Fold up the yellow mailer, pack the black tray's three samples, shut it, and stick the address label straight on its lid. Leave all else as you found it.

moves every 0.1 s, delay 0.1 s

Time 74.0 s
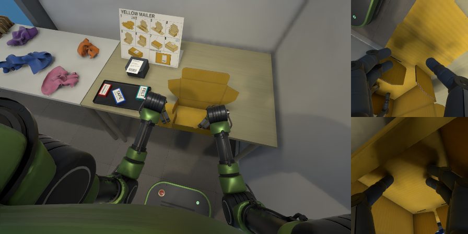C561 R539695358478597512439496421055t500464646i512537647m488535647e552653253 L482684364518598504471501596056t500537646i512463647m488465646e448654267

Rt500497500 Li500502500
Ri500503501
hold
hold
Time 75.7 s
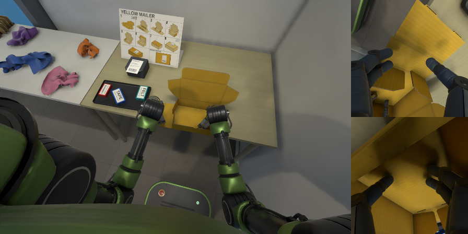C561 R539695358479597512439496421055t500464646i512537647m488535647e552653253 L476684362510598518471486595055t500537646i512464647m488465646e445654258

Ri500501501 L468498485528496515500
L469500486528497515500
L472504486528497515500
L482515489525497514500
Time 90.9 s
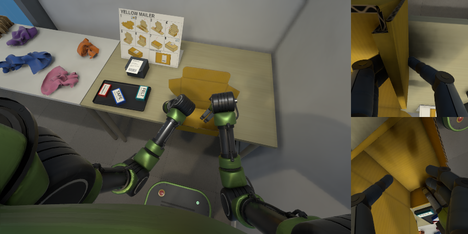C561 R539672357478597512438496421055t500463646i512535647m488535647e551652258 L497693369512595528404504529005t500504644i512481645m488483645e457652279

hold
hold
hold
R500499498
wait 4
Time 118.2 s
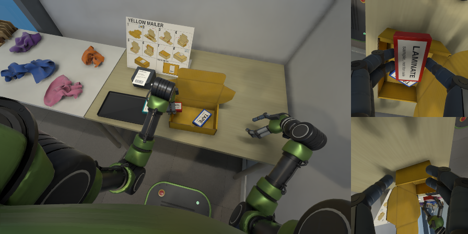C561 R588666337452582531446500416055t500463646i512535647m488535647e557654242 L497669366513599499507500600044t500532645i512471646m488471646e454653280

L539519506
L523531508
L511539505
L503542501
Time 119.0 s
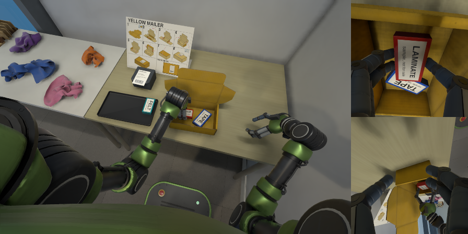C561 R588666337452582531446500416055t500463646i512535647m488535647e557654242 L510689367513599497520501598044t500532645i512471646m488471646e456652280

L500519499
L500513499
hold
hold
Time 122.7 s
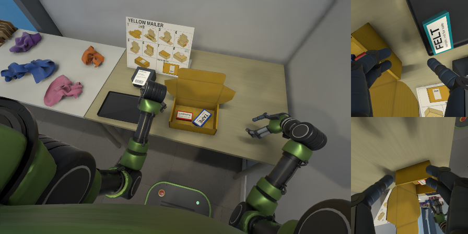C561 R588666337452582531446500416055t500463646i512535647m488535647e557654242 L472672373514597520424498565060t500539645i512462646m488462646e451653276

L462515515503459497500
L468518516502462497500
L479515512502472498500
hold
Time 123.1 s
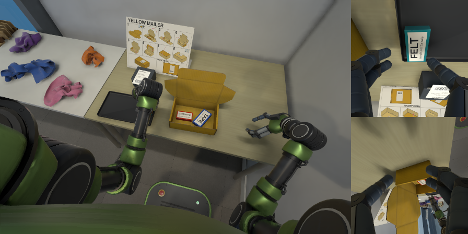C561 R588666337452582531446500416055t500463646i512535647m488535647e557654242 L461676378508596528404500527060t500539645i512462646m488462646e451653279

L495503502
hold
hold
hold
L499510507494501501500t500504500i500496500m500496500
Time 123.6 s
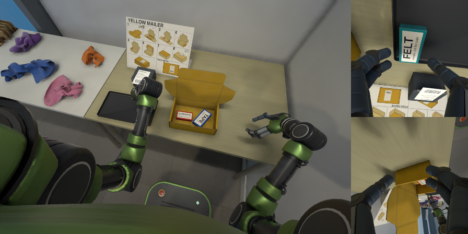C561 R588666337452582531446500416055t500463646i512535647m488535647e557654242 L459678379505596529402500518060t500539645i512462646m488462646e451653281

L498521514489501502500t500506500i500494500m500494500
L498528518486501503500
L498529516488501502500
L498526510492501502500
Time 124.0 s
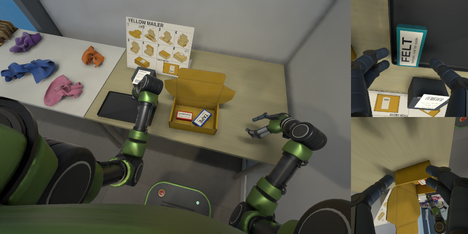C561 R588666337452582531446500416055t500463646i512535647m488535647e557654242 L458683382504598521402500519069t500544645i512457646m488458646e453651287

L498521504
L495514502
L491507501
L487503502
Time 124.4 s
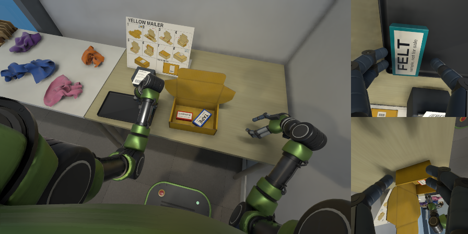C561 R588666337452582531446500416055t500463646i512535647m488535647e557654242 L457691385502599514402500519071t500545645i512456646m488456646e453650291

L487501502
L492500501
L497500499
L501505498
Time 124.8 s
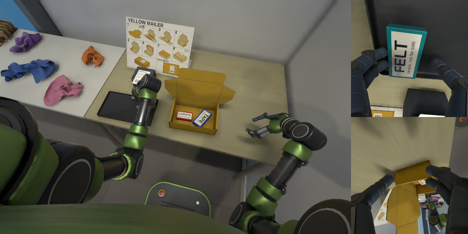C561 R588666337452582531446500416055t500463646i512535647m488535647e557654242 L454691385502599514402500519072t500545645i512456646m488456646e452650291

L501509498
L501509499
hold
hold
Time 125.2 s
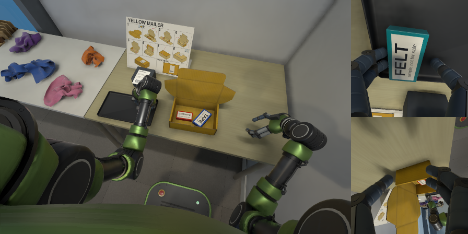C561 R588666337452582531446500416055t500463646i512535647m488535647e557654242 L454693385502599514402500519072t500545645i512456646m488456646e452650290

hold
hold
Lt500491500i500509500m500509500
Lt500487500i500512500m500512500
Lt500488500i500512500m500512500
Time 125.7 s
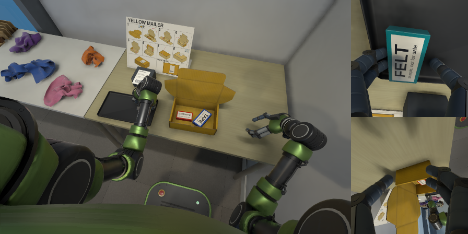C561 R588666337452582531446500416055t500463646i512535647m488535647e557654242 L455694385502599514402500519064t500541645i512460646m488460647e452650290

Lt500488500i500512500m500512500
Lt500498500i500501500m500501500
L500500499t500492498i500505499m500505499
Lt500485496i500510498m500510498
Lt500484496i500512498m500512497
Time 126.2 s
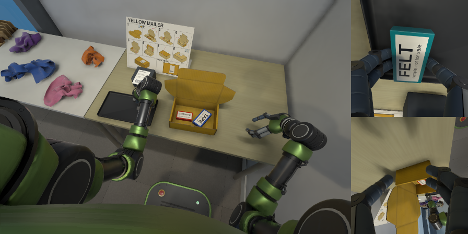C561 R588666337452582531446500416055t500463646i512535647m488535647e557654242 L455694385502599514402500519050t500533645i512466646m488466647e452650290

Lt500483496i500514497m500514497
L501499499
hold
L501499499
L501499499
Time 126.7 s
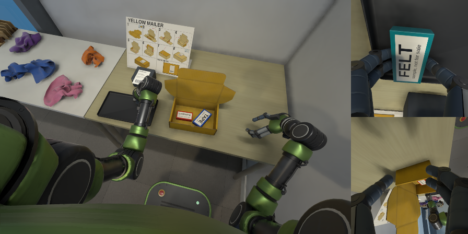C561 R588666337452582531446500416055t500463646i512535647m488535647e557654242 L455694385502599514402500519049t500533645i512466646m488467646e453650290

L501499499
L501499499
L501499499
L501493499
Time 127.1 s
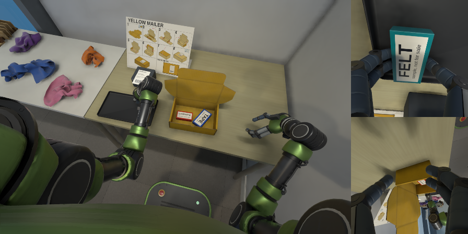C561 R588666337452582531446500416055t500463646i512535647m488535647e557654242 L455694385502599514402500519049t500533645i512466646m488467646e453650290

L501481499
L500470499
L500463499
L500467499
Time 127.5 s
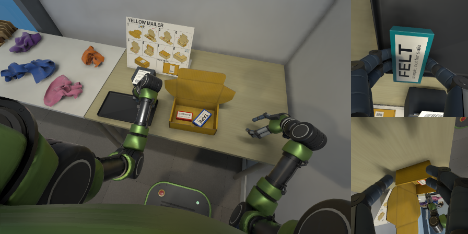C561 R588666337452582531446500416055t500463646i512535647m488535647e557654242 L456687385502599514402500519049t500533645i512467646m488467646e453650291

L500477500
hold
hold
hold
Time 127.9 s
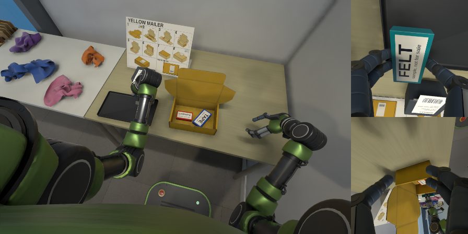C561 R588666337452582531446500416055t500463646i512535647m488535647e557654242 L456681385502599514402500519049t500533645i512467646m488467646e453649293

hold
B499500500
B490499504
B476497509
L499498496 B463495514
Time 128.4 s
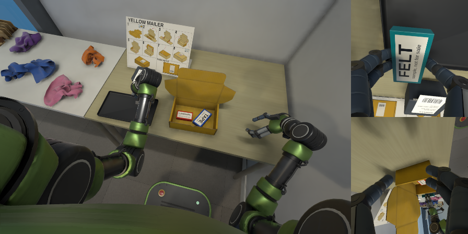C561 R588666337452582531446500416055t500463646i512535647m488535647e557654241 L456682384502599513402500519049t500533645i512466646m488467646e453649292

B460495515
B467496512
B483498506
hold
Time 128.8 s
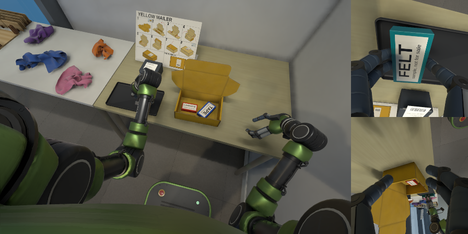C560 R588665338452582532446501416055t500463646i512535647m488535647e558654244 L456680386503599515402500519049t500533645i512467646m488467646e454650295

hold
hold
hold
hold
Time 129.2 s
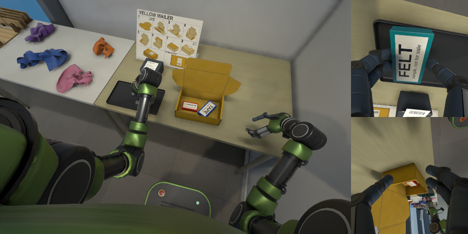C561 R588666337451582531446499416055t500463646i512535647m488535647e557654241 L456682384502599513402500519049t500533645i512467646m488467646e453649291

hold
hold
hold
hold
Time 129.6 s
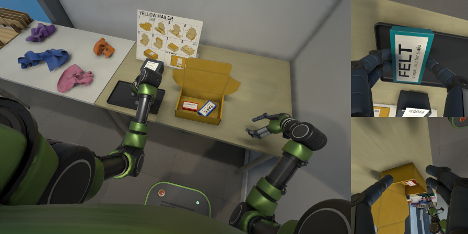C561 R588666337452582531446500416055t500463646i512535647m488535647e557654242 L456681385502599514402500519049t500533645i512467646m488467646e453649293

hold
hold
hold
hold
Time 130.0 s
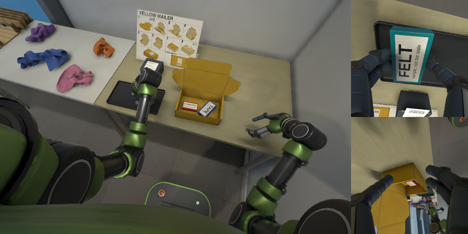C561 R588666337452582531446500416055t500463646i512535647m488535647e557654242 L456681385502599514402500519049t500533645i512467646m488467646e453649293

L517494497500503500500
L535488495500507500500
L555481492500511500500
L566477490500513500500
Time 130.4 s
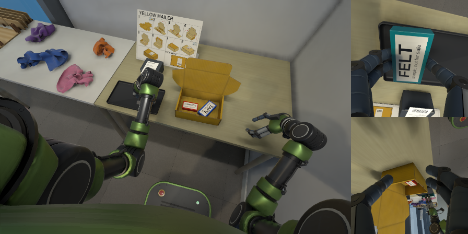C561 R588666337452582531446500416055t500463646i512535647m488535647e557654242 L460680384503599514402500522049t500533645i512467646m488467646e454649293

L573475488500515500500
L575474488500515499500
L576475488500515499500
L576478489500515499500
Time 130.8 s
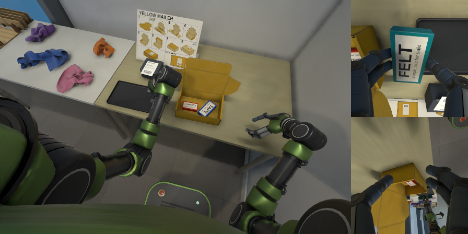C561 R588666337452582531446500416055t500463646i512535647m488535647e557654242 L484672381505599513407499538049t500533645i512467646m488467646e463647295

L576481489500515499500
L576486490500516499500
L576490491500515499500
L576495492500515500500
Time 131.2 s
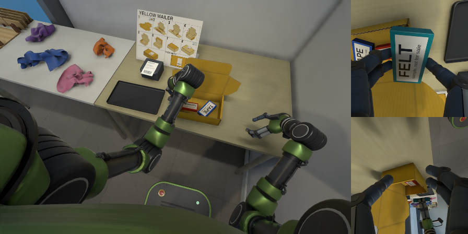C561 R588666337452582531446500416055t500463646i512535647m488535647e557654242 L507667378507599512415499552049t500533645i512467646m488467646e472644298

L575500492500514500500
L573504494500514499500
L565509499500511499500
L554514506500508499500
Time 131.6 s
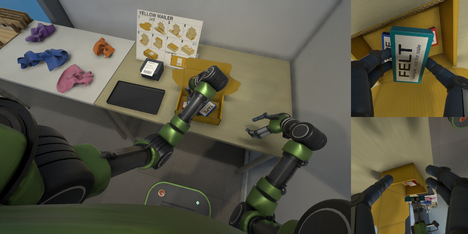C561 R588666337452582531446500416055t500463646i512535647m488535647e557654242 L528667376508599511423499563049t500533645i512467646m488467646e481640300

L538523509500505499500
L523531509
L511537506
L503538502
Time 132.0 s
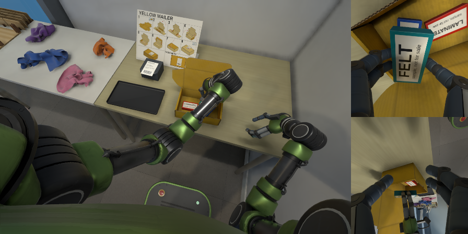C561 R588666337452582531446500416055t500463646i512535647m488535647e557654242 L543673378509599510427499569049t500533645i512467646m488467646e488635303

L500534500
L499528499
L499523499
L499518499
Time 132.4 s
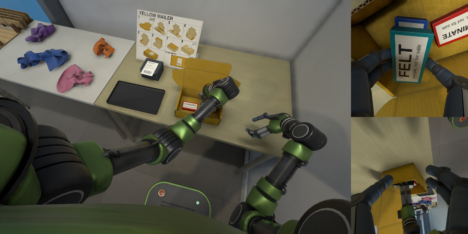C561 R588666337452582531446500416055t500463646i512535647m488535647e557654242 L544684379509599510428500569049t500533645i512467646m488467646e488635302

L499512499
L498506499
hold
hold
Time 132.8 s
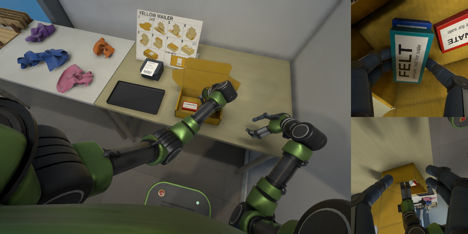C561 R588666337451582531446500416055t500463646i512535647m488535647e557654242 L544689379510599510428500569049t500533645i512467646m488467646e488636302

Rt500497500i500504500m500504500 L499501500t500488498i500510498m500511498
Lt500496500i500504500m500504500
Lt500501500i500499500m500499500
Lt500502500i500498500m500498500
Rt500499500 Lt500503500i500497500m500497500
